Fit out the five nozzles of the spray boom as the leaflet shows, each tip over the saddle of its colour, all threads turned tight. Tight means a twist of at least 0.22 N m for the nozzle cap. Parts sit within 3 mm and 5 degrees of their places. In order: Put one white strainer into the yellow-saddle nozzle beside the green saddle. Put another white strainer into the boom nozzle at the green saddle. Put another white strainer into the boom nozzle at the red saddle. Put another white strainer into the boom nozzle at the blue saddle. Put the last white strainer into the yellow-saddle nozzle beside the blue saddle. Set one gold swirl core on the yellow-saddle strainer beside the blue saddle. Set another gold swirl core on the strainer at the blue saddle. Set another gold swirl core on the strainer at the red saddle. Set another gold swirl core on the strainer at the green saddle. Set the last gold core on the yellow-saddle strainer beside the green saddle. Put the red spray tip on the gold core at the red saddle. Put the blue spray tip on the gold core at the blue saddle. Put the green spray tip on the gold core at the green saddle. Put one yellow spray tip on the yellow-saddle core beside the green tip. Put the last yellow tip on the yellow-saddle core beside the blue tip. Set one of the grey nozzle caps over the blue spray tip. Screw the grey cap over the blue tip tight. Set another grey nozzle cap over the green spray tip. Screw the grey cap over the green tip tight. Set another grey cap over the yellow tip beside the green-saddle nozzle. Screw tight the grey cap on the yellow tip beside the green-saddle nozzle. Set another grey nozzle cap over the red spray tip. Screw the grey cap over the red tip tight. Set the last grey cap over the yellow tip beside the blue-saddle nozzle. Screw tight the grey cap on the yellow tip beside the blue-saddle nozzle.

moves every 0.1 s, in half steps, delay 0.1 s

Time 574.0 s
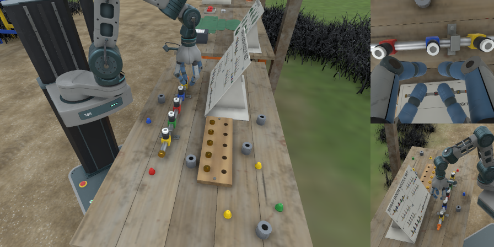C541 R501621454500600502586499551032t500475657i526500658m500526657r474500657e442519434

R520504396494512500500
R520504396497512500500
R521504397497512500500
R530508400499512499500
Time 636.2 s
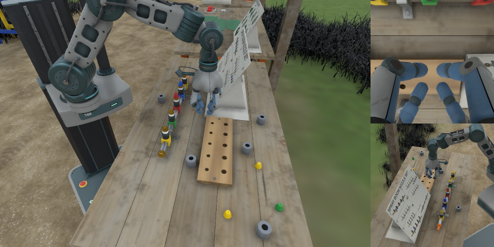C541 R518623404499600500581500558027t500477657i523500657m500523658r477500657e451533404

R544518401e537544457
R545518399
R544518398
R545520399
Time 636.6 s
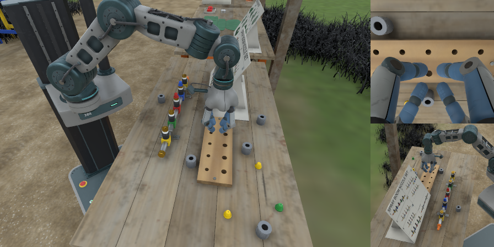C541 R527627383499600500581500558027t500477657i523500657m500523658r477500657e459543395

R545520402
R544518406
R538514420
R529510440
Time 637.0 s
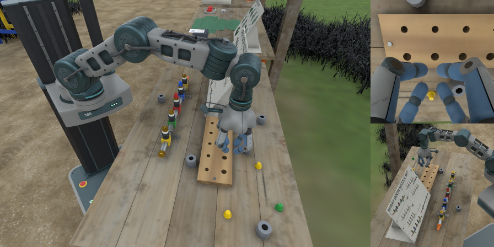C541 R536631363499600501582500558027t500477657i523500657m500523658r477500657e469556388

R518506464
hold
hold
hold
